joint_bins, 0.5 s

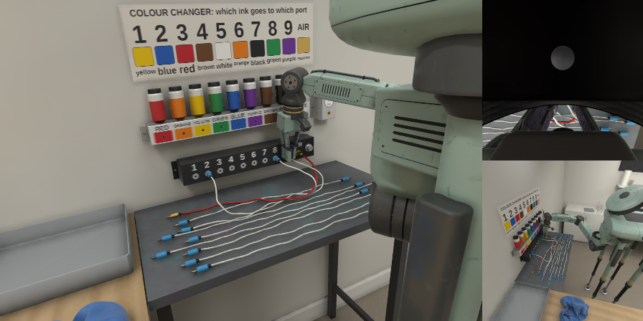R joints 63 100 -77 96 96 -94 35, 764 -125 106, 16 0 -99, 0 -100 0, 12. Torso joints 582. Base. Camera -11 360 416, 88 -35 -33, -40 -91 -8

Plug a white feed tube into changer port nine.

128 128 128 128 127 129 128 53 128 128 128 128
